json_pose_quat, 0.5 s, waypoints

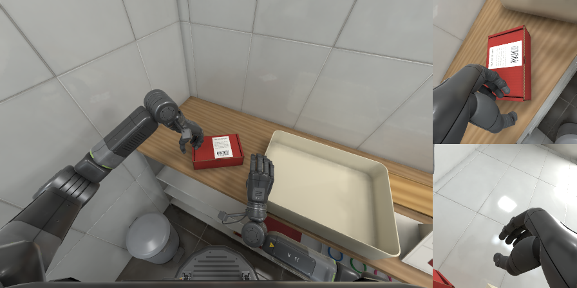R 401 -129 958, 98 -13 -15, 14 -2 99, 24, tips 15 27 124, 21 67 126, 4 66 126, -12 66 121, -27 69 109. L 462 98 954, -12 21 -97, -61 76 24, 34, tips 15 -23 124, 21 -71 125, 4 -71 125, -13 -72 122, -28 -74 109. Base. Head 0 50. Camera 70 0 1450, 64 0 -77, 0 -100 0
{"right": {"position": [0.401, -0.129, 0.958], "rotation": [0.492, 0.570, 0.497, 0.430], "gripper": 0.024, "thumb": [0.015, 0.027, 0.124], "index": [0.021, 0.067, 0.126], "middle": [0.004, 0.066, 0.126], "ring": [-0.012, 0.066, 0.121], "little": [-0.027, 0.069, 0.109]}, "left": {"position": [0.462, 0.098, 0.954], "rotation": [0.022, 0.329, -0.937, -0.118], "gripper": 0.034, "thumb": [0.015, -0.023, 0.124], "index": [0.021, -0.071, 0.125], "middle": [0.004, -0.071, 0.125], "ring": [-0.013, -0.072, 0.122], "little": [-0.028, -0.074, 0.109]}, "base": [0.000, 0.000, 0.000], "head": [0.001, 0.872]}

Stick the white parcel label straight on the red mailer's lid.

{"right": {"position": [0.401, -0.129, 0.959], "rotation": [0.493, 0.570, 0.497, 0.430], "thumb": [0.015, 0.026, 0.125], "index": [0.021, 0.067, 0.125], "middle": [0.004, 0.067, 0.125], "ring": [-0.012, 0.066, 0.122]}, "left": {"position": [0.448, 0.156, 0.968], "rotation": [-0.024, 0.322, -0.939, -0.120], "thumb": [0.015, -0.022, 0.125], "index": [0.021, -0.072, 0.126], "middle": [0.004, -0.072, 0.125]}}
